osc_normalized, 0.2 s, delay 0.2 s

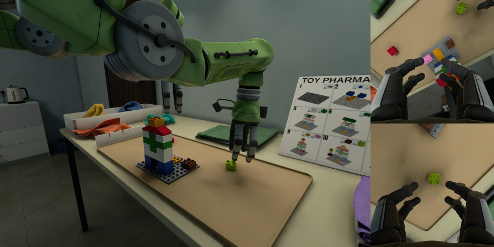R 549 -190 824, -6 7 -100, 75 66 0, 54, tips 18 -35 146, 18 35 146, -18 35 146, -18 -35 146. L 457 -3 945, 1 -1 -100, -53 -85 0, 32, tips 18 24 147, 18 -24 147, -18 -24 146, -18 24 147. Base. Camera 118 -455 1031, 63 74 -24, 75 -66 -3

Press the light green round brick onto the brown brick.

[-0.003, 0.005, -0.006, 0.000, 0.000, 0.000, 0.15, 0.000, 0.000, 0.000, 0.000, 0.000, 0.000, 0.000, 0.000, 0.000, 0.000, 0.000, 0.000, -0.024, 0.288, -0.072, 0.001, 0.001, 0.126, 0.48, 0.000, 0.000, 0.000, 0.000, 0.000, 0.000, 0.000, 0.000, 0.000, 0.000, 0.000, 0.000, 0.000, 0.000, 0.000]
